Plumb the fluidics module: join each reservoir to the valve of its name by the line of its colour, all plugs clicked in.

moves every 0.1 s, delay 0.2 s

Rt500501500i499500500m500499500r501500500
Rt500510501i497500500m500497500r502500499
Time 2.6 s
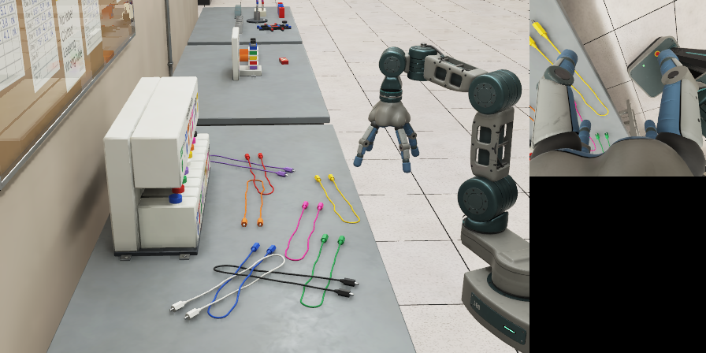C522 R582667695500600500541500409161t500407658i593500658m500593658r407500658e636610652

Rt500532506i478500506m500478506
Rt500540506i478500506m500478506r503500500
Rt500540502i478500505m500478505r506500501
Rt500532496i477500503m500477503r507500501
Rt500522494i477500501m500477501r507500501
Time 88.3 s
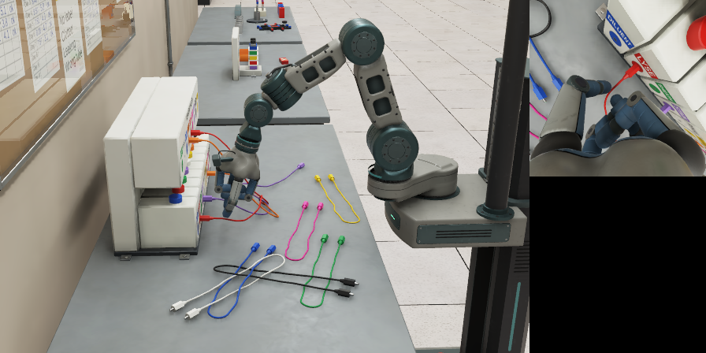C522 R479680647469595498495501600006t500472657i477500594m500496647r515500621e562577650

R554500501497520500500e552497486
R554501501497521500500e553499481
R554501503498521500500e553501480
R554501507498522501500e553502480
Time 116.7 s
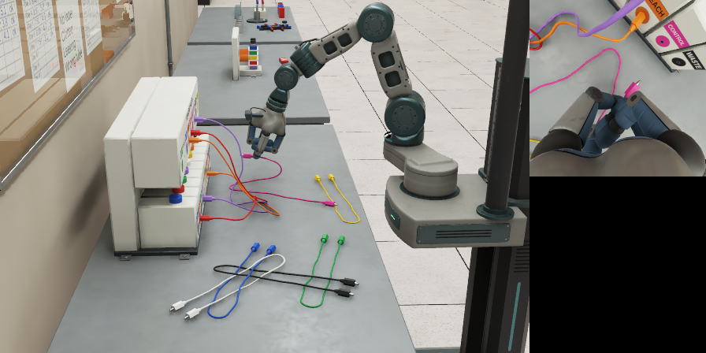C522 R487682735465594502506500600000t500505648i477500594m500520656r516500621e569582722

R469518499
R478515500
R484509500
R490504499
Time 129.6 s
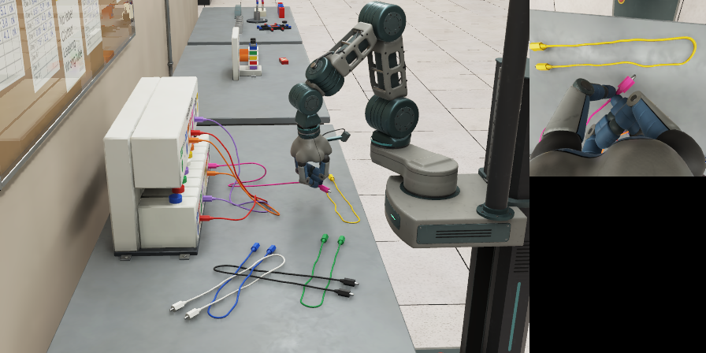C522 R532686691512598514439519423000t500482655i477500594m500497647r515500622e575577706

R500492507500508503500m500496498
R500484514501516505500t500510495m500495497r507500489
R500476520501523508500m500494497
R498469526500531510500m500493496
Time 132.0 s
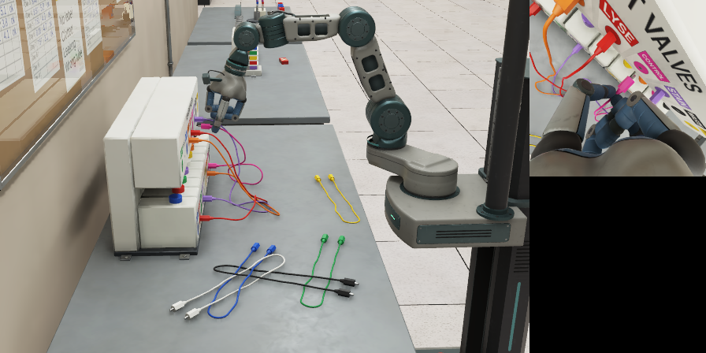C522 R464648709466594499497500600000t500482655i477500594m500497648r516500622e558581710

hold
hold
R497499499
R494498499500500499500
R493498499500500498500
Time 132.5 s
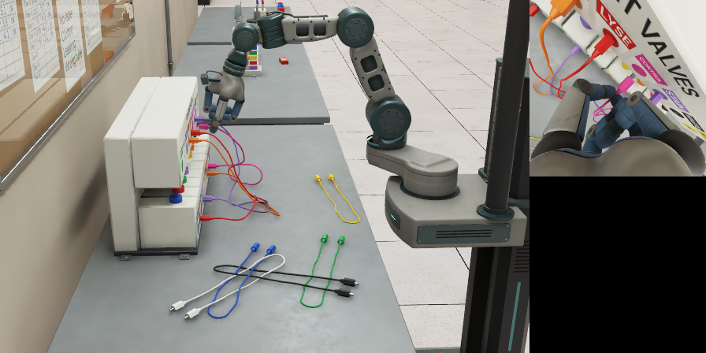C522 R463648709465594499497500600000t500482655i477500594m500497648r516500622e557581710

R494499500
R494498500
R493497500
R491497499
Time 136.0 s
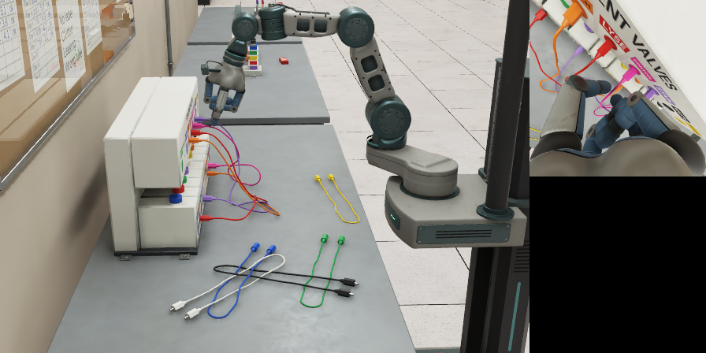C522 R467640708466594499495499600006t500472657i477500594m500496647r516500622e563579710

R517501455515465500500
R513504451517461499500
R512504450518461499500
R512504450518461499500
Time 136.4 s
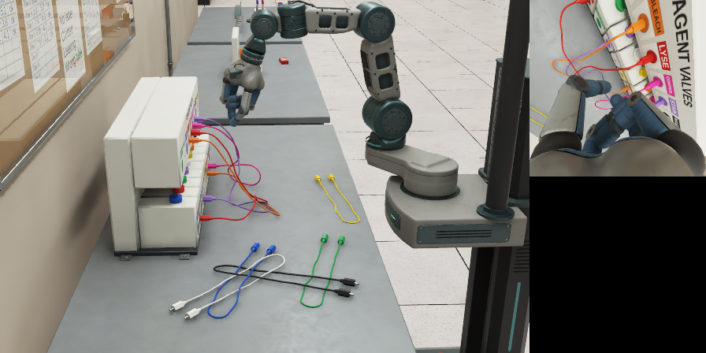C522 R477638692465594502453481586006t500472657i477500594m500496647r516500622e570577704

R512504451518461499500
R513504451518461498500
R513504451518462498500
R513504451518462498500
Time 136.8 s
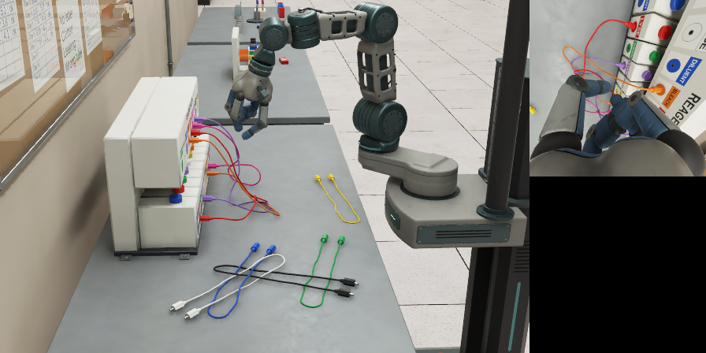C522 R482640670464593506414465538006t500472657i477500594m500496647r516500622e567577696

R513504451519461497500
R513504451519462496500
R512504450519462496500
R512504451519462496500
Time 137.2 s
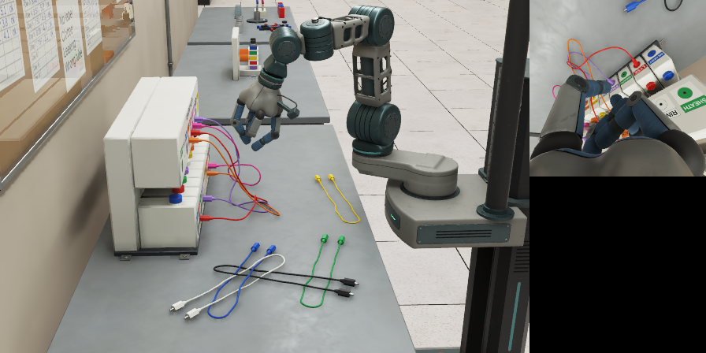C522 R487641649463592511409466475006t500472657i477500594m500496647r516500622e563577683

R513504451519462496500
R513504451519462495500
R512505452519462495500
R509509454520462495500
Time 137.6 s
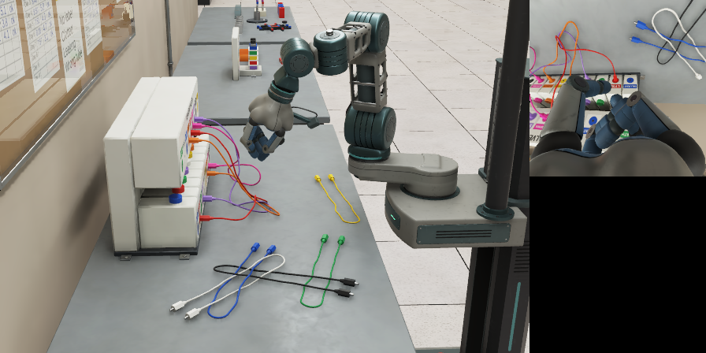C522 R493643628462591515438486423006t500472657i477500594m500496647r516500622e559579665

R507514457520463494500
R503520460520463493500
R499526464520463493500
R495533468519463493500
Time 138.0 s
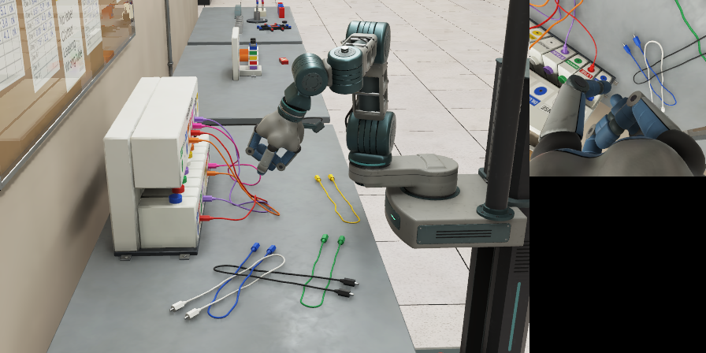C522 R496648608460590519489516402006t500472657i477500594m500496647r516500622e558582645

R493537470519463493500
R491539472520463492500e492520467
R491540472520463492500e491524465
R490540473519464491500
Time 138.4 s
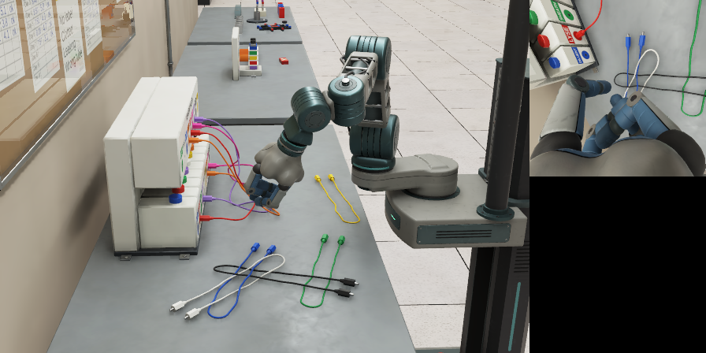C522 R494662595459588524543542420006t500472657i477500594m500496647r516500622e555589629

R491538474518466491500
R493535480514474493500
R496531487509483496500
R497522494504491498500
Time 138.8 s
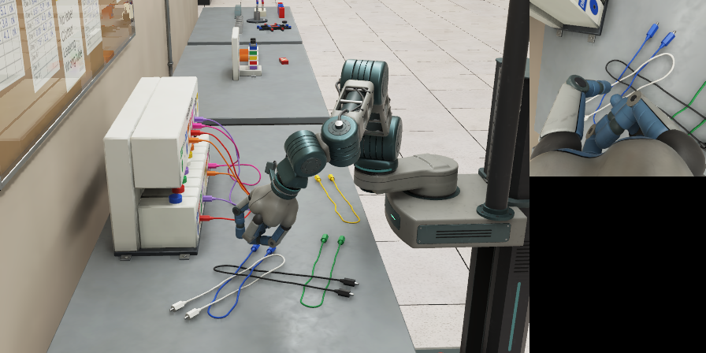C522 R490679583458586528580550466006t500472657i477500594m500496647r516500622e552599614

R499514498
R500507500
R500504501
hold
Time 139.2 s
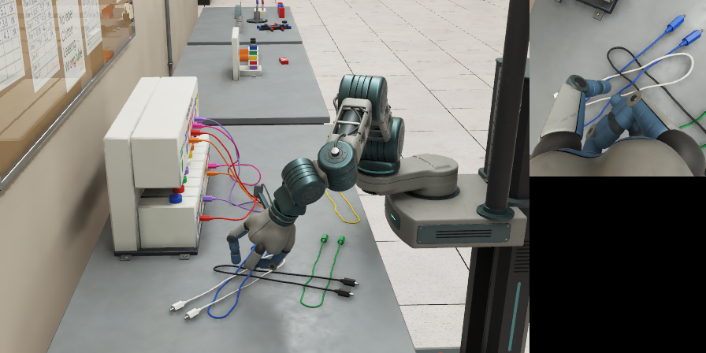C522 R489688581457586528584549478006t500472657i477500594m500496647r516500622e551603612

hold
hold
R501503502500501500500i500500503r503500495
R501508504500503500500
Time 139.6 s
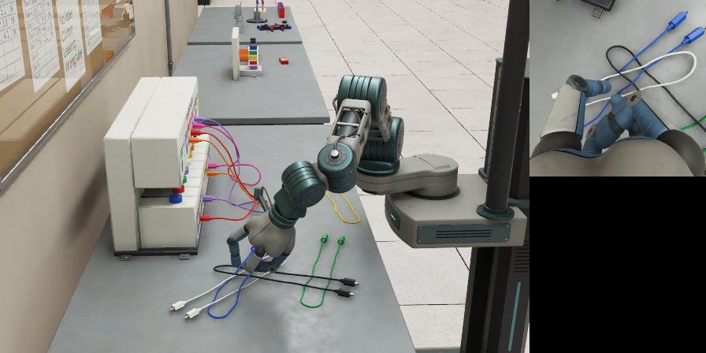C522 R489689581457586528584549478006t500472657i477500594m500496647r516500622e551603612

R502514506500504500500
R502517507500505500500
R502516505r503500495
R501514502
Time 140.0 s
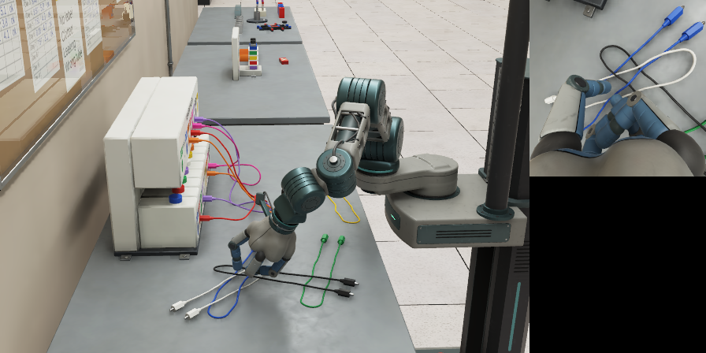C522 R490694583459586530583549474006t500472657i477500594m500496647r516500622e550605611

R500510500
R500506500
R500503500
hold
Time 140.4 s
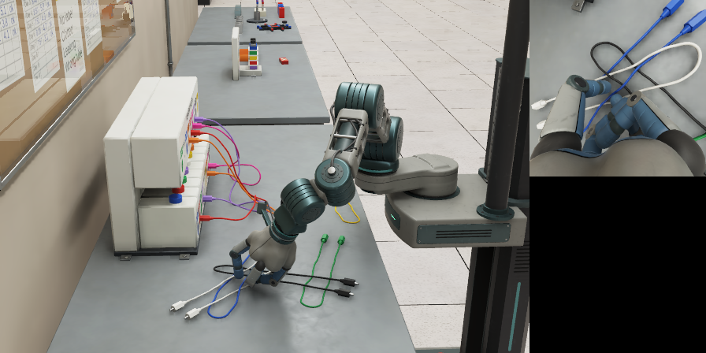C522 R490699584459586531583549473006t500472657i477500594m500496647r515500622e550607611

hold
Rt500504501
hold
Rt500510497
Rt500511496
Rt500510496
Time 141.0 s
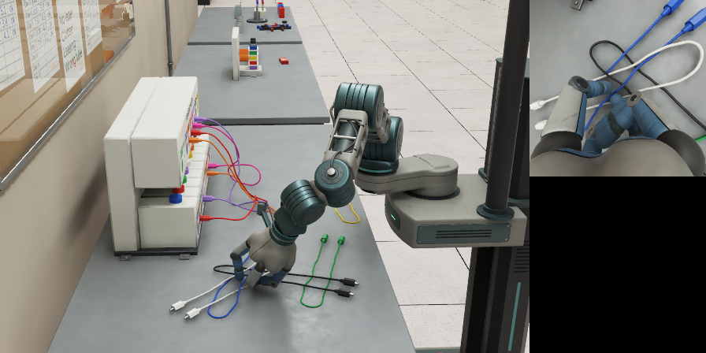C522 R490699584459586531583549473002t500475658i477500594m500496647r515500622e549607611

Rt500510495
Rt500510495
Rt500510495
Rt500510495
hold
Rt500510495
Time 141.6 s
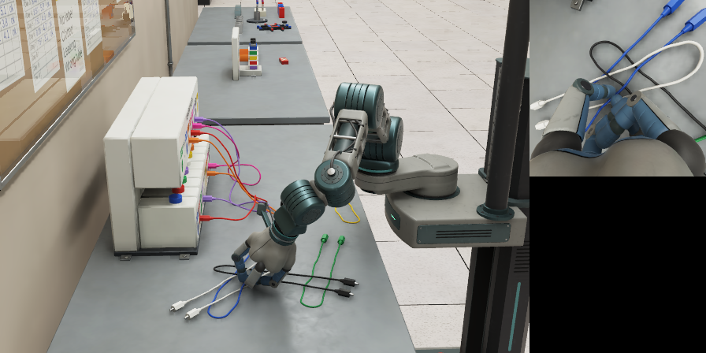C522 R490699584459586531583549473000t500483655i477500594m500497647r515500622e549607611

hold
R500499500t500514492r504500493
R499496498499501500500
R498491495497501499500t500514492
R497487491496502498500t500514492
R495485489496502498500
R494484485495502498500
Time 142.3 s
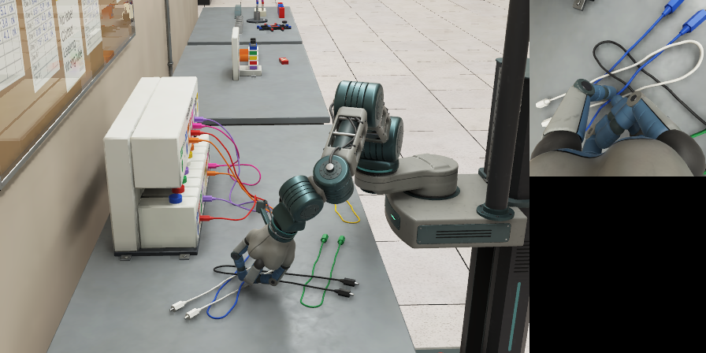C522 R489696582461588528583547470000t500484655i477500594m500498647r515500622e549605611

R494483483494502498500t500514492
R495481483494502498500
R496480484494502497500
R498477485494503497500
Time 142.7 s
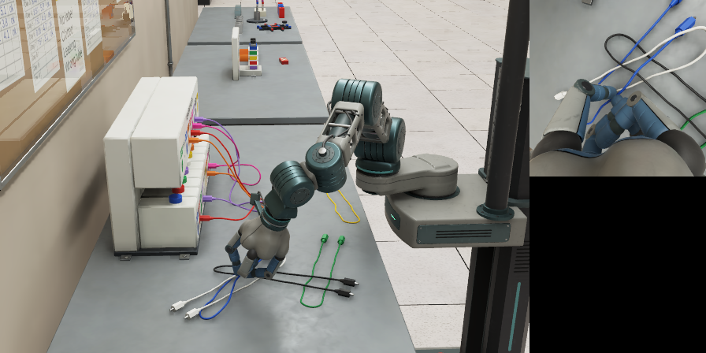C522 R487688575464591522583542464000t500484655i477500594m500498647r515500622e548604611

R500475487494503497500
R502473488493503497500
R503472489493503497500
R504472489494503496500
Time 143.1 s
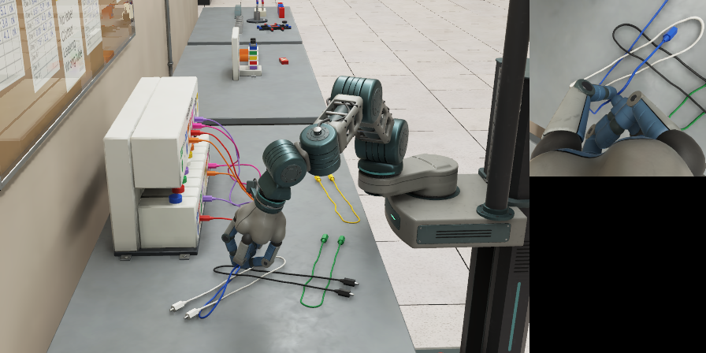C522 R487678568469594515583534456000t500484655i477500594m500498647r515500622e548602611

R504474489494503496500
R503480492495502497500
R501485496497501498500
R501492497
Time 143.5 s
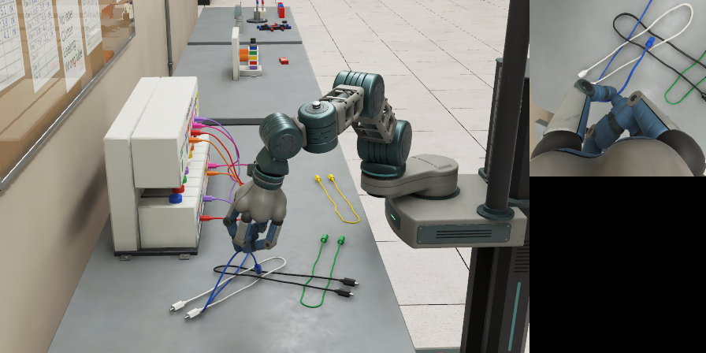C522 R489667564475596507583526450000t500485655i477500594m500498647r515500622e549600611

hold
R500500500
hold
hold
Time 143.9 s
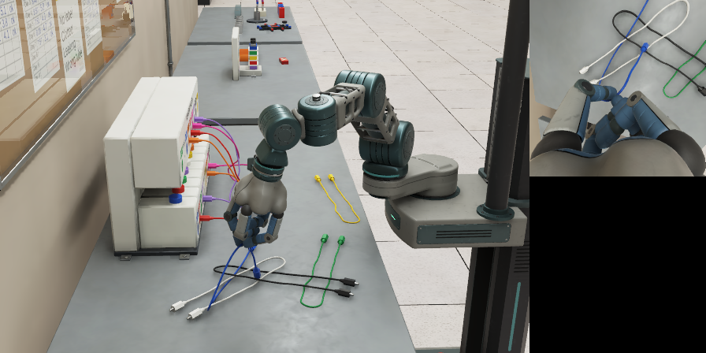C522 R489665563475597507583524450000t500485655i477500594m500498647r515500622e549600610

hold
hold
hold
hold
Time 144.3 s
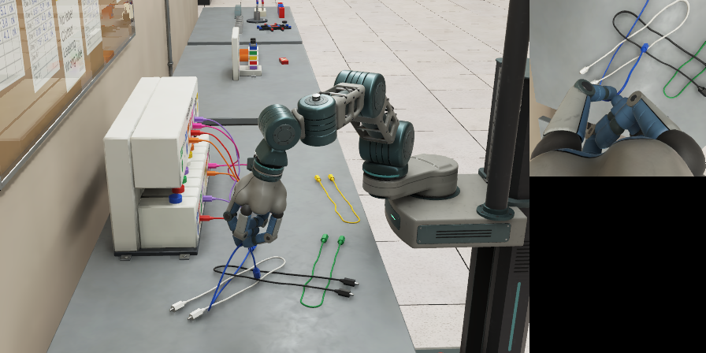C522 R489665563475597507583525450000t500485655i477500594m500498647r515500622e549600610

hold
Re503494501
hold
R501500500500501500500e506493499
R501500499499503500500e507493498
R505499496497506499500e505495499
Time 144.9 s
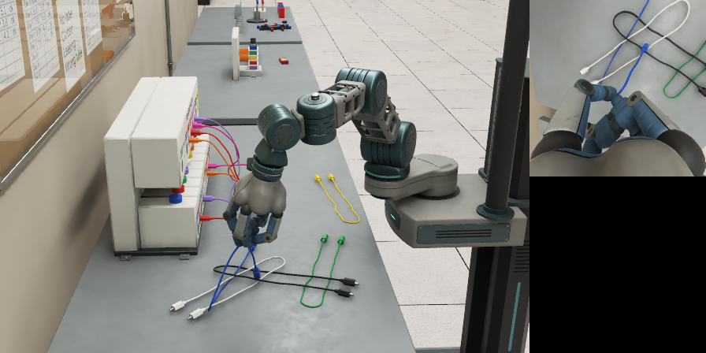C522 R489665563475597507583525450000t500485655i477500594m500498647r515500622e550598610

R510498492495512497500e502498500
R515499487492520495500
R521499482490526493500
R524499480490531491500
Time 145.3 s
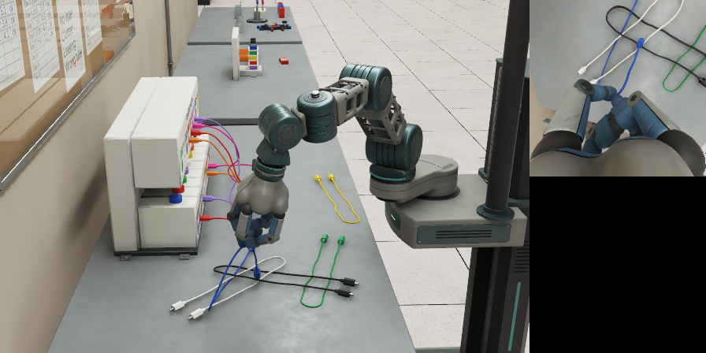C522 R492665560479598504576519437000t500485655i477500594m500498647r515500622e552596610

R526498478490533489500
R526499477491533489500
R523501480492532489500
R519504481493530488500m500498499
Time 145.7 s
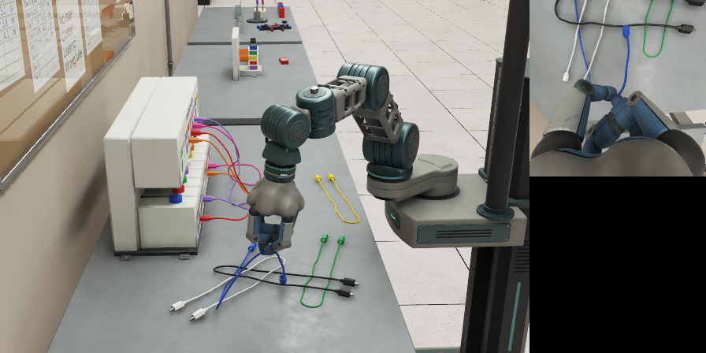C522 R503665551492600497541501409000t500485655i477500594m500498647r515500622e550597611

R509511487495522490500
R496520495497512494500
R487524500497504496500t500514492
R483525502
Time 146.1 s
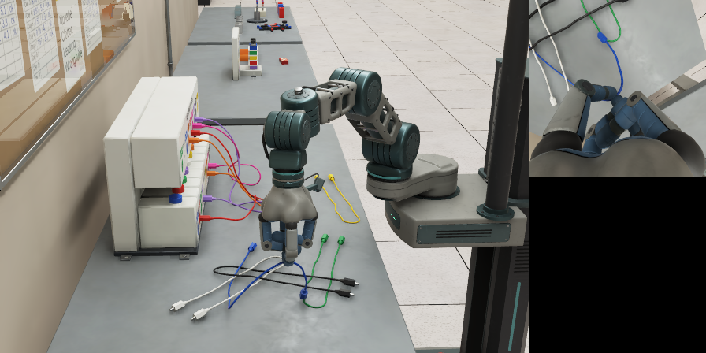C522 R509668544503600491504490401000t500485654i477500594m500499647r515500622e545600610

R484525502498500498500
R487526502498500499500
R488526502498500499500
R489527502
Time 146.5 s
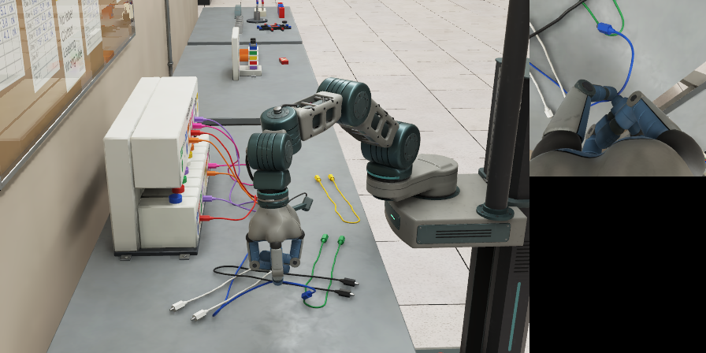C522 R503679544506599488501488401000t500485654i477500594m500499647r515500622e539606610

R491524501499500500500
R495519501499500500500
R498515501
R499511500
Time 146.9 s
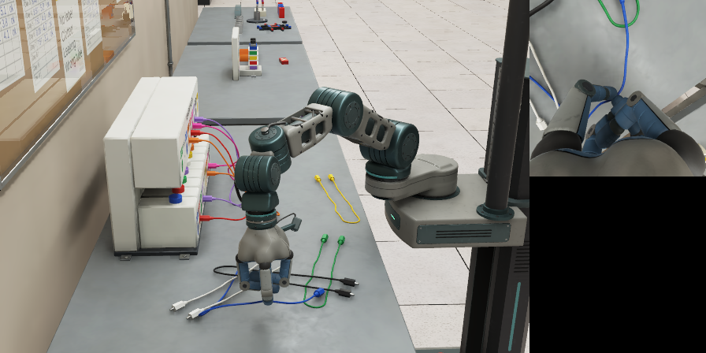C522 R499690545507599486501486401000t500485654i477500594m500499647r515500622e536611610

R499507500
hold
hold
hold
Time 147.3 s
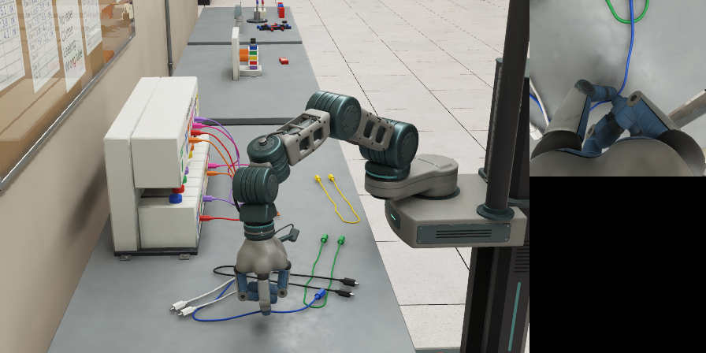C522 R498694545507599486501486401000t500485654i477500594m500499647r515500622e535612609

hold
hold
hold
Re502498497
Re505497495
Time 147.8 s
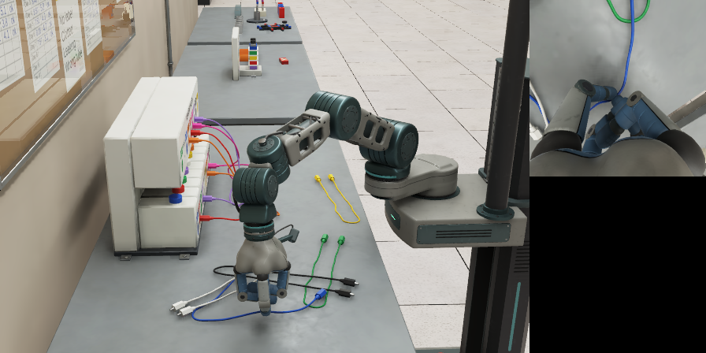C522 R498694545507599486501486401000t500485654i477500594m500499647r515500622e535612609

Re506497494
Re507498494
R500498500
R503495499500501500500e506496497
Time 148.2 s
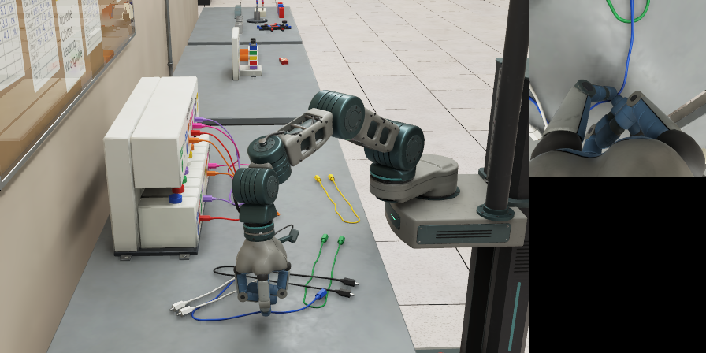C522 R498694545507599485501485401000t500485654i477500594m500499647r515500622e538610607

R505489499500502499500e507493499
R509480499500503499500
R511474498500504499500
R513470498500505499500
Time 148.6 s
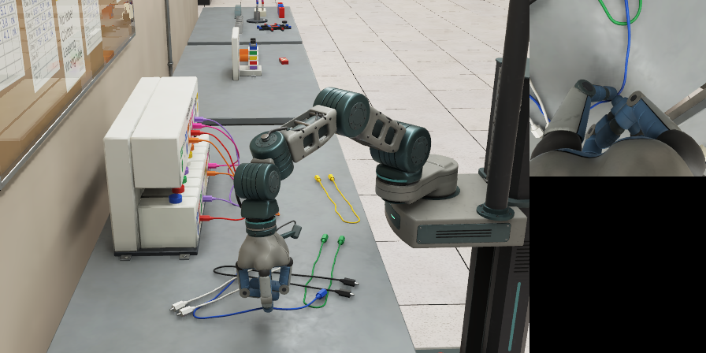C522 R500689544507599485498485401000t500485654i477500594m500499647r515500622e540607607

R515469497500505499500
R516469497500505499500
R516470497500505499500
R516470497500505499500
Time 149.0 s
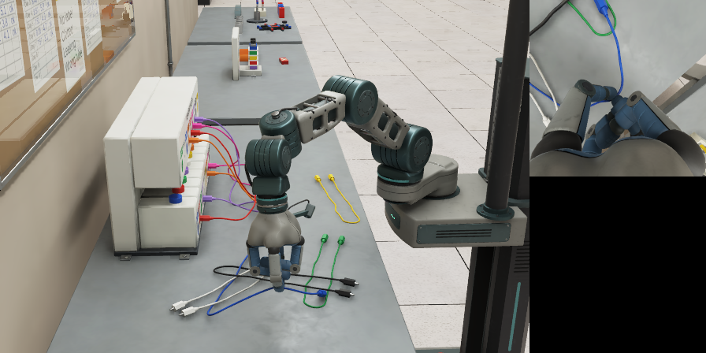C522 R506676543507599484491485402000t500485654i477500594m500499647r515500622e545601608

R517471497500505499500
R517472497500504499500
R516474498500504499500e493507499
R512482500500503499500e493506500
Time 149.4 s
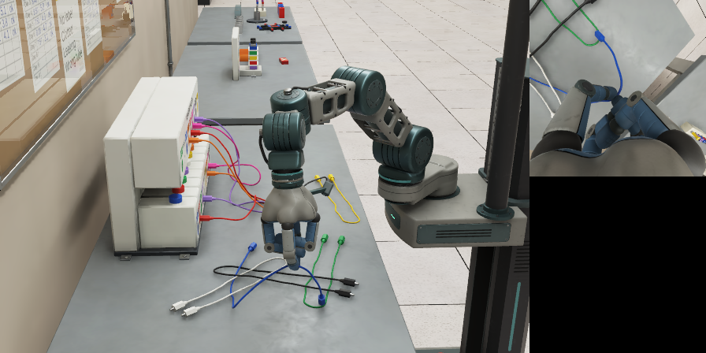C522 R514663541507598484483485403000t500485654i477500594m500499647r515500622e548597609

R506491502500502499500e500499503
R505497501e503496503
Re502499501
R500501501
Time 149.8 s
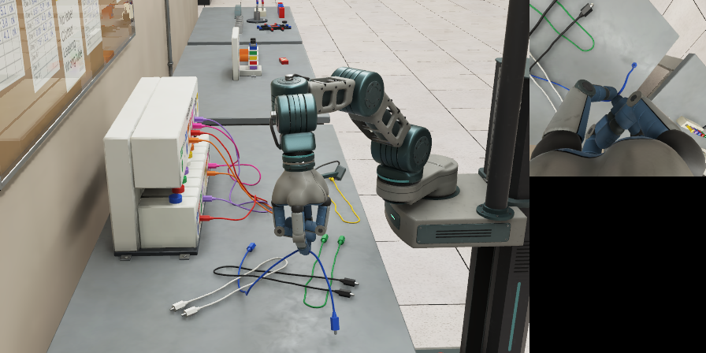C522 R517657541506598483480485403000t500485654i477500594m500499647r515500622e547598610

hold
hold
hold
hold
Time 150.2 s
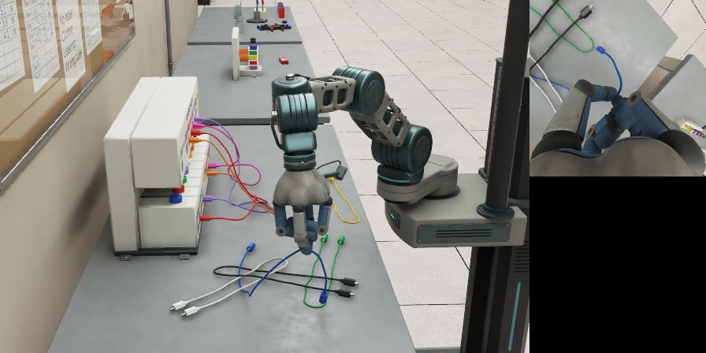C522 R517658541507598483480485403000t500486654i477500594m500499647r515500622e547598610

hold
hold
hold
hold
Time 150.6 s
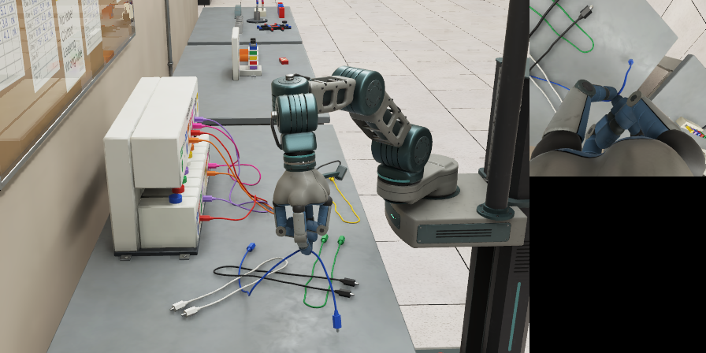C522 R517658541507598483480485403000t500485654i477500594m500499647r515500622e547598610

hold
hold
hold
hold
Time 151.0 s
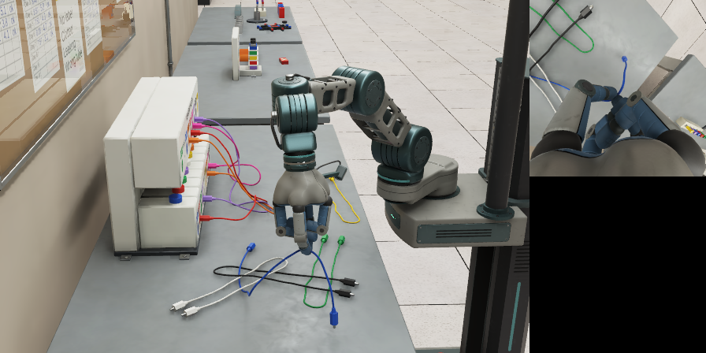C522 R517658541507598483480485403000t500485654i477500594m500499647r515500622e547598610

hold
hold
hold
hold
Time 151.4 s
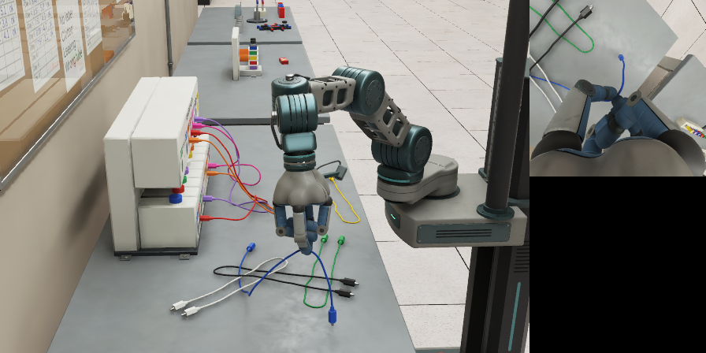C522 R517658541507598483480485403000t500485654i477500594m500499647r515500622e547598610

hold
hold
hold
hold
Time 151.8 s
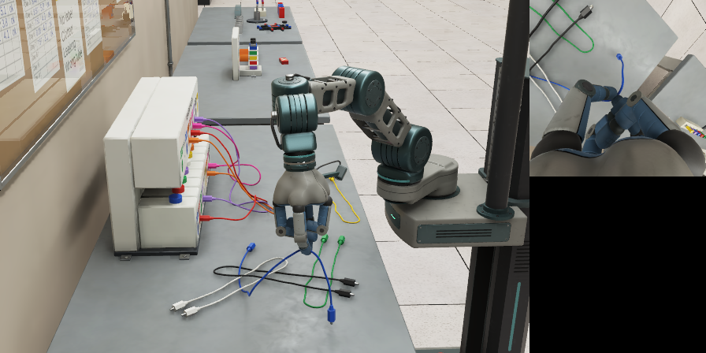C522 R517658541507598483480485403000t500486654i477500594m500499647r515500622e547598610

hold
hold
hold
hold
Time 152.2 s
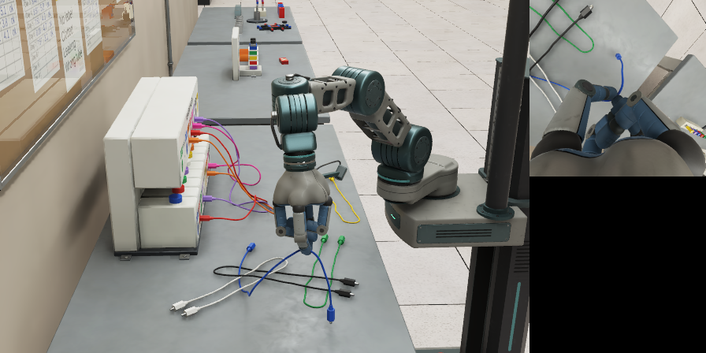C522 R517658541507598483480485403000t500486654i477500594m500499647r515500622e547598610

R500500500
R499504499500501500500e504497502
R498509500e508493503
R495514504500501500500e509491505
R491517507499502500500
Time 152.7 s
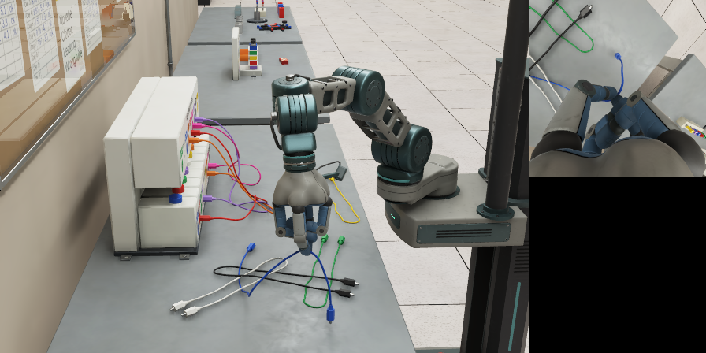C522 R517659541507598483479485403000t500486654i477500594m500499647r515500622e549597610

R486518512499502501500
R482518515499502501500
R482518517499502501500
R482519516499503501500
